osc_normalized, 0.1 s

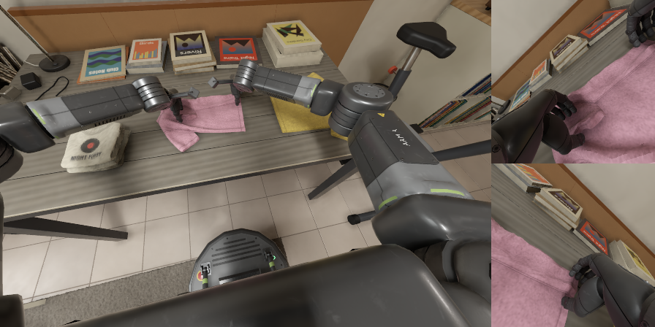R 718 -109 765, 13 -1 -99, 99 0 13, 42, tips 15 18 125, 21 75 125, 4 76 125, -13 73 122, -29 77 110. L 659 122 770, 9 0 -100, -100 0 -9, 43, tips 15 -17 124, 21 -75 125, 4 -75 125, -13 -74 123, -29 -77 110. Base. Head -12 52. Camera 148 -15 1248, 45 -13 -88, -20 -98 4

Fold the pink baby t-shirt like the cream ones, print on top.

[-0.007, -0.002, 0.003, 0.000, 0.000, 0.000, 0.05, 0.000, 0.000, 0.000, 0.004, -0.007, 0.002, 0.000, 0.000, 0.000, 0.000, 0.000, 0.000, 0.000, 0.000, 0.000, -0.003, 0.001, 0.000, 0.000, 0.000, 0.000, 0.04, 0.000, 0.000, 0.000, 0.000, 0.000, 0.000, 0.000, 0.000, 0.000, 0.000, 0.000, 0.000, 0.000, 0.000, 0.000, 0.000, 0.000, 0.000, 0.000, 0.000]
